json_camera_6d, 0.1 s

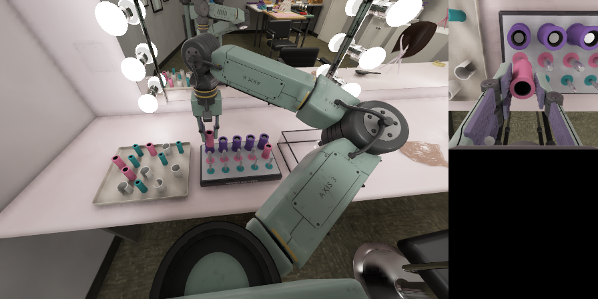R -51 -55 522, 0 66 75, 99 -7 7, 28. Base. Head -6 49. Camera 534, 0 -66 -75
{"arm": {"position": [-0.051, -0.055, 0.522], "rotation": [-0.101, -0.750, 0.653, 0.995, -0.073, 0.069], "gripper": 0.028}, "base": [0.000, 0.000, 0.000], "head": [-0.099, 0.851]}

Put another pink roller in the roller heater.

{"arm": {"position": [0.002, -0.055, 0.523], "rotation": [-0.100, -0.749, 0.656, 0.995, -0.077, 0.064], "gripper": 0.024}, "base": [0.000, 0.000, 0.000], "head": [-0.099, 0.851]}
